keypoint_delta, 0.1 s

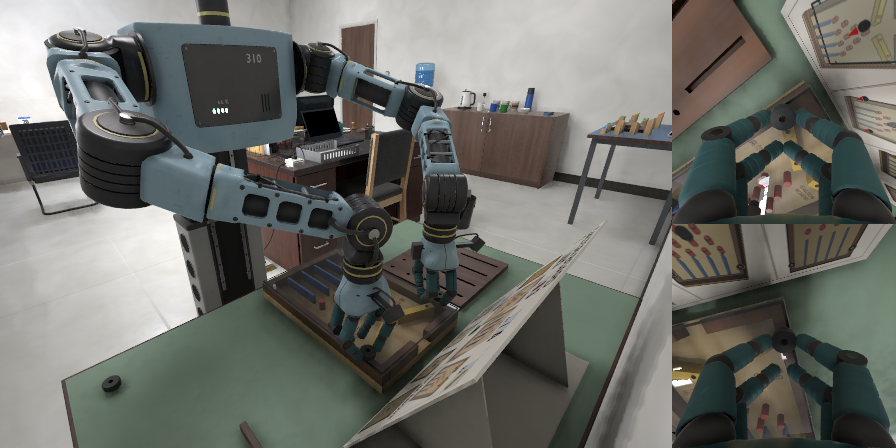R 35 411 427, 0 100 -1, -87 0 -49, 22, tips 18 -19 131, 19 19 131, -19 11 129, -19 -12 129. L 186 414 555, 0 100 0, 11 0 -99, 20, tips 19 17 131, 19 -19 131, -19 -8 127, -19 6 128. Base. Camera 1256, -1 41 91, 100 2 0

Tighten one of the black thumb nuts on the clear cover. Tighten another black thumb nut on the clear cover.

R499501500496499498505499500i500499500m500499500r500501500 L500500499498500514499500487t500500500i500501500 B500500500
